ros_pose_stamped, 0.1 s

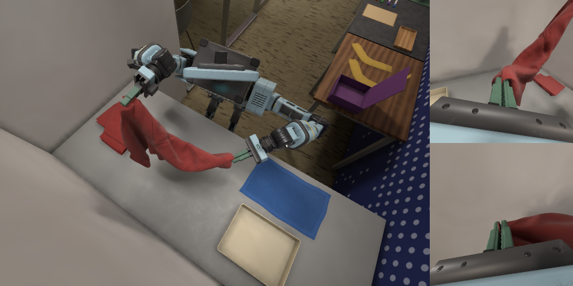R 648 -113 1382, 100 -8 -4, -7 -35 -93, 3. L 570 274 1156, 71 -64 -29, -67 -75 0, 3. Base. Camera 870 302 1907, -40 -16 -90, -45 89 4
right_pose: {position: {x: 0.6475, y: -0.1134, z: 1.3822}, orientation: {x: -0.578, y: 0.433, z: -0.586, w: 0.368}}
right_gripper: {position: 0.0032}
left_pose: {position: {x: 0.5702, y: 0.2741, z: 1.1565}, orientation: {x: 0.751, y: -0.287, z: 0.556, w: 0.211}}
left_gripper: {position: 0.0029}
base: {forward: 0.0000, left: 0.0000, turn_left: 0.000}

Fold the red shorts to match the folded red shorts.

right_pose: {position: {x: 0.6480, y: -0.1050, z: 1.3962}, orientation: {x: -0.575, y: 0.425, z: -0.612, w: 0.338}}
left_pose: {position: {x: 0.5714, y: 0.2711, z: 1.1417}, orientation: {x: 0.759, y: -0.283, z: 0.551, w: 0.202}}
left_gripper: {position: 0.0000}
base: {forward: -0.0001, left: -0.0001, turn_left: 0.000}
